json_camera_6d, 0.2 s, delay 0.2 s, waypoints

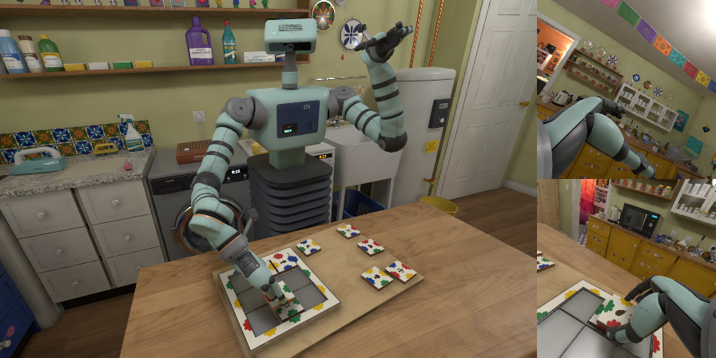R 18 235 504, 47 74 49, 44 28 -85, 31, tips 12 9 105, 12 68 105, 5 38 53. L 251 -322 557, -73 39 -55, -60 2 80, 81, tips 13 10 103, 18 -89 104, 3 -89 105. Camera 487, -5 -92 -40
{"right": {"position": [0.018, 0.235, 0.504], "rotation": [0.769, -0.610, 0.193, 0.439, 0.283, -0.853], "gripper": 0.031, "thumb": [0.012, 0.009, 0.105], "index": [0.012, 0.068, 0.105], "middle": [0.005, 0.038, 0.053]}, "left": {"position": [0.251, -0.322, 0.557], "rotation": [-0.324, -0.920, -0.223, -0.597, 0.016, 0.802], "gripper": 0.081, "thumb": [0.013, 0.010, 0.103], "index": [0.018, -0.089, 0.104], "middle": [0.003, -0.089, 0.105]}}

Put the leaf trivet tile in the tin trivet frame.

{"right": {"position": [-0.014, 0.260, 0.486], "rotation": [0.768, -0.609, 0.198, 0.439, 0.275, -0.855], "gripper": 0.016, "thumb": [0.013, 0.024, 0.103], "index": [0.014, 0.054, 0.103], "middle": [0.005, 0.037, 0.053]}, "left": {"position": [0.251, -0.323, 0.558], "rotation": [-0.322, -0.921, -0.220, -0.598, 0.018, 0.802], "gripper": 0.081, "thumb": [0.013, 0.010, 0.103], "index": [0.018, -0.089, 0.104], "middle": [0.003, -0.089, 0.105]}}
